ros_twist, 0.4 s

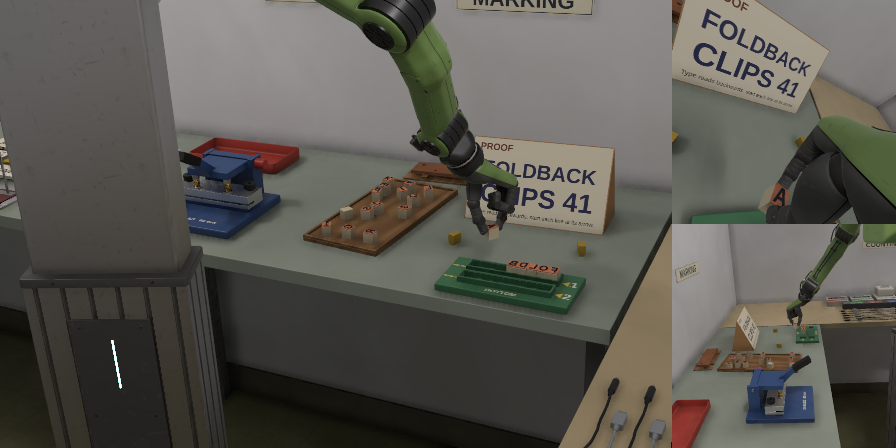R 161 -600 90, -9 -3 -100, 57 -82 -2, 9, tips 15 30 124, 15 62 125, 7 45 63, -10 43 56. Base. Camera -1437 -520 813, 91 11 -41, 10 -99 -6

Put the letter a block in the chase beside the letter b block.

twist: {linear: {x: -0.071, y: -0.036, z: -0.031}, angular: {x: 0.12, y: -0.01, z: 0.89}}
gripper: {position: 0.000}
thumb: {thumb_x: 0.000, thumb_y: 0.000, thumb_z: 0.000}
index: {index_x: 0.000, index_y: 0.000, index_z: 0.000}
middle: {middle_x: 0.000, middle_y: 0.000, middle_z: 0.000}
ring: {ring_x: 0.000, ring_y: 0.000, ring_z: 0.000}
cmd_vel: {linear: {x: 0.000, y: 0.000}, angular: {z: 0.000}}
